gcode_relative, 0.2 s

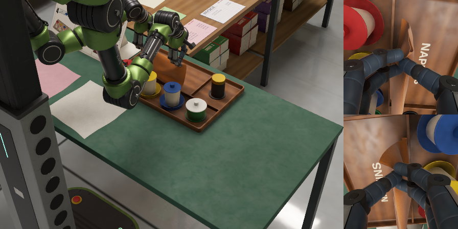R 567 -134 915, -2 0 -100, -100 1 2, 0, tips 0 -7 144, 12 0 146, -12 -2 145. L 568 40 915, -1 0 -100, 100 -2 -1, 0, tips 0 6 140, 12 -5 142, -12 -3 145. Base. Camera -773 -1144 2168, 58 45 -67, 61 -79 -1

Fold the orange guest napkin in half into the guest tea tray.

T1 G91 G1 X7.4 Y0.7 Z-7.9
T2 G91 G1 X7.2 Y0.5 Z-6.7
